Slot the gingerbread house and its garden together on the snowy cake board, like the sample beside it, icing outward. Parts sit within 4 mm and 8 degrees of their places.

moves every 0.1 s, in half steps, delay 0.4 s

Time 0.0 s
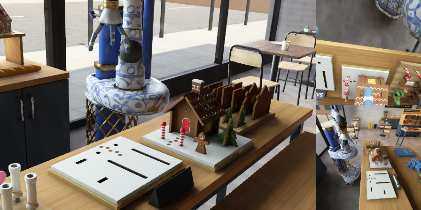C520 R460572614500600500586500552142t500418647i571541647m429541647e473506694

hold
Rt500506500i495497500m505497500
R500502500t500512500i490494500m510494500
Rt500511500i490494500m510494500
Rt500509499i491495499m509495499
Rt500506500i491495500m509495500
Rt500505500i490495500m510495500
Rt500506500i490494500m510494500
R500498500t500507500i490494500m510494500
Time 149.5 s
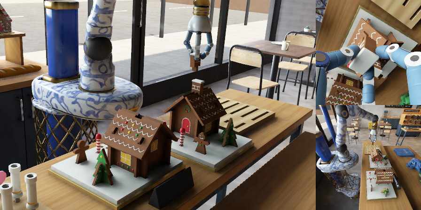C520 R543570590501600501579500439025t500478647i517510646m484510645e463493604

R445512388i495491496m502495498e486510456
R445514388498496499500t500509496i497492497m500495499e486514454
R445514388t500510496i496492497m501495499
R445514388499496502500i495491496m502494498
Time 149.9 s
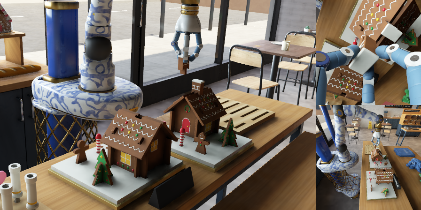C520 R530569566501600501581500441025t500478647i517510646m484510646e458493601

R447516388t500511495
R448518391
R449518396
R452520404
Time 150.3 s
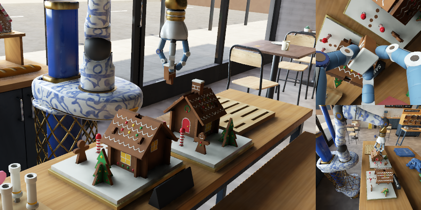C520 R518572541501600501582500443025t500477647i517510646m483509646e455496591

R463522423
R473522441e490528460
R484520464
R492518483498498499500t500510496i497493498m501496499
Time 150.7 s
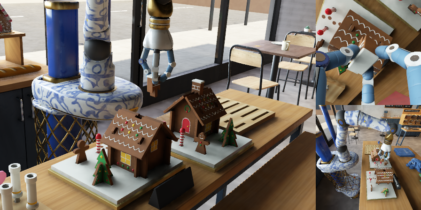C520 R506575516500600502583501444025t500477647i517510645m483509646e453503577

R500510496t500508497i499495499m500497500
hold
Ri498494498m500497499
Rt500510496
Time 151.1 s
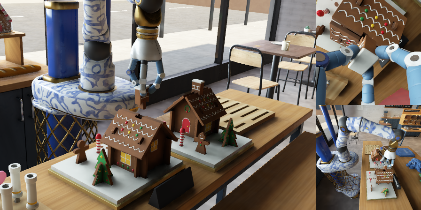C520 R499580503500600502583501444025t500477646i517510645m483509646e451509568

hold
R500500504495494502500
R503502508489488504500
R502504505
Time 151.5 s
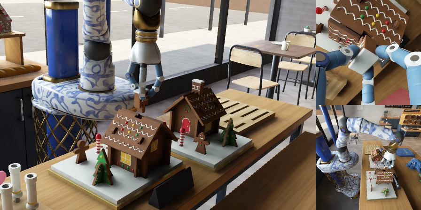C520 R499582502500600501584500445026t500477647i518510646m483510646e451509567

R500508500497496501500
R501510498
R500510500
R499510502
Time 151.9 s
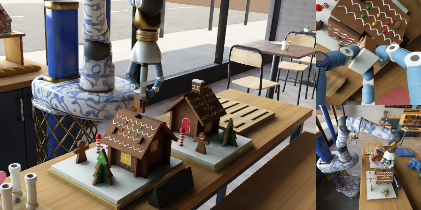C520 R499582503499600497586499449026t500478646i518510646m482510646e451507570

R500510500
R500510500
R500512500
R500510500
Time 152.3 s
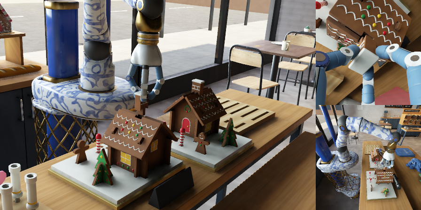C520 R499584503498600496587499450026t500478646i518510646m483510646e451507570

R500510500
R500510500
R500510500
R500508500
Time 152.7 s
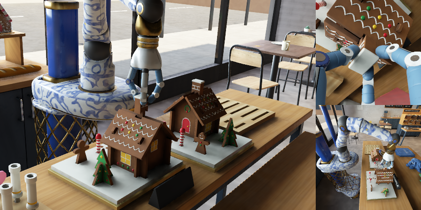C520 R499587503498600496587499450026t500478646i518510646m483510646e451508569

R499506502
hold
R500500500
hold
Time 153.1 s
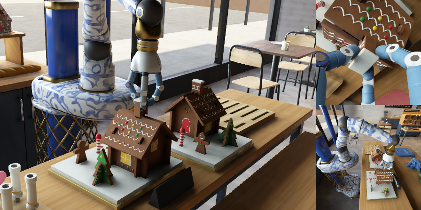C520 R499589503498600496587499450026t500478646i518510646m482510646e451508569

hold
R500494500
R500488500
R500484500
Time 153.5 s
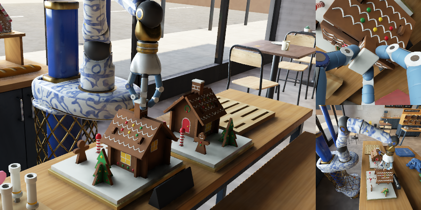C520 R499590503498600496587499450026t500478646i518510646m482510646e451508568

R499480502
R500476500
R500474500
R502478501
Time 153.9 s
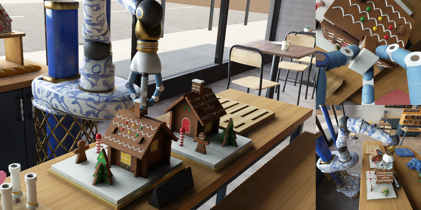C520 R499589503499600495587499450026t500478646i518510646m482510646e451508569

R500482500
R500490500
hold
R500500500
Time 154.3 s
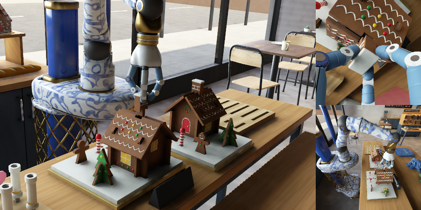C520 R499584503499600496587499450026t500478646i518510646m482510646e451507570

hold
hold
R500502500502502501500
R503506499501502503500
R503510499
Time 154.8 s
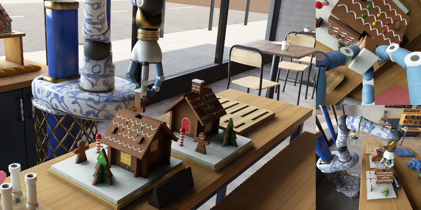C520 R499582503499600496587499450026t500478646i518510646m482510646e451507570

R500510500499500502500
R500510500
R500510500
R500510500
R500510500
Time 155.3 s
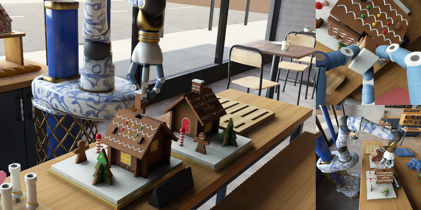C520 R499583503497600496586500450026t500478646i518510646m482510646e452508570

R500510500
R500512500
R500512500
R500510500
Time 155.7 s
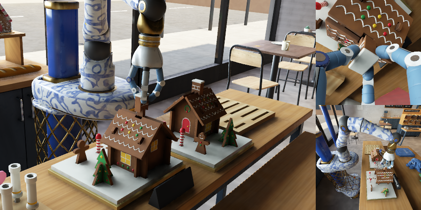C520 R499585503497600496586501450026t500478646i518510646m482510646e452508569

R499510502
R499510502
R498508499
R500506500
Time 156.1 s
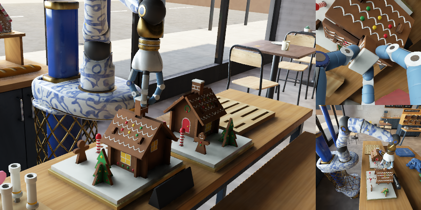C520 R499588503497600496586501450026t500478646i518510646m482510646e453508568

R500502500
R500500500
hold
hold
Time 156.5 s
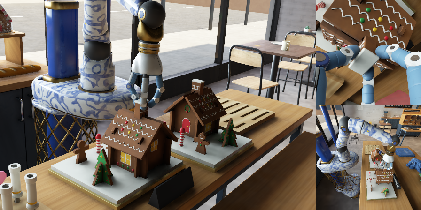C520 R499590503497600496586501450026t500478646i518510646m482510646e452509568

Rt500505498i499497499m501498500
Rt500499500i499500500m501500500
Ri501500500m499500500
Rt500498500i502501500m498501500
Rt500498500i503501500m497501500
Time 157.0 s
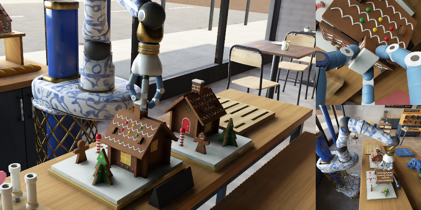C520 R499591503497600496586501450026t500478646i518510646m482510646e452509568

Rt500498500i503501500m497501500
Rt500494500i507504500m493504500
Rm493504501
hold
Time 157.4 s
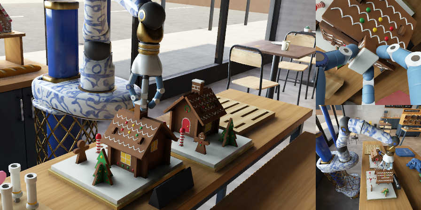C520 R499591503497600496586501450029t500476647i519511646m482510646e452509568

Rt500498500i503501501
hold
Rm499501500
hold
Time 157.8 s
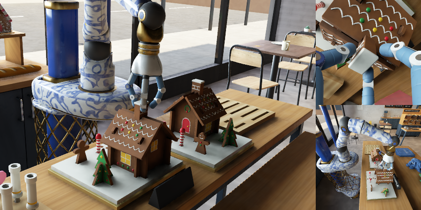C520 R499591503497600496586501450041t500470647i524514646m476513646e453509568

hold
R500486500
R499470502
R497452507
R491440518t500498500i502501500m498501500
R478436543t500492500i507504500m493504500e480466546
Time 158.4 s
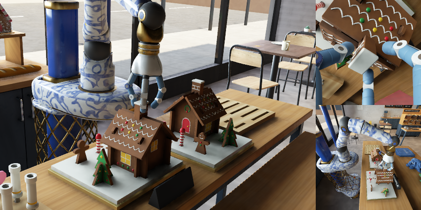C520 R499590503497600496586501450047t500469647i527515647m473516647e453509568

R466438568t500487500i512507500m489507500
R458446584t500484500i514509500m486508500
R457458586
R461472577
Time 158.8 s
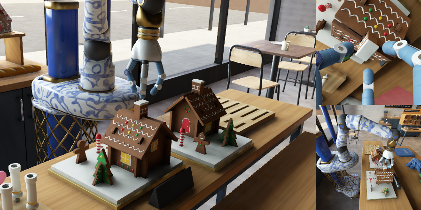C520 R498579506497600496586501450048t500468647i528516647m472516647e452506572

R468484562
R478492543
R488498525
R495500511
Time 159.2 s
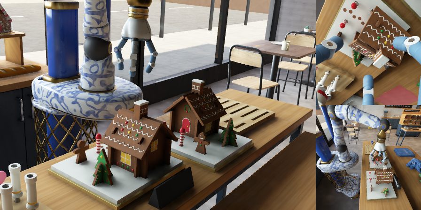C520 R489568524497600495586500450080t500451647i542524647m459524647e447495592

R498500504
hold
hold
hold
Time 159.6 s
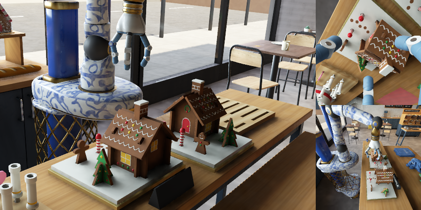C520 R485567532497600495586500450083t500450647i543525647m457525647e449491605

hold
hold
hold
hold
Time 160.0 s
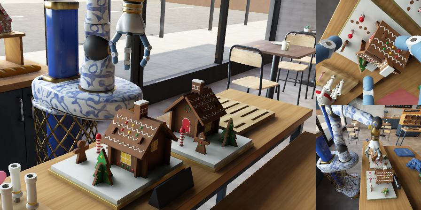C520 R485567532497600496586501450083t500450647i543525647m457525647e449491606

hold
hold
hold
hold
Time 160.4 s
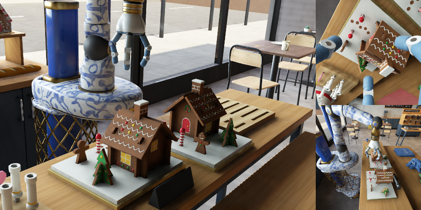C520 R485567532497600496586501450083t500450647i543525647m457525647e449491606

done
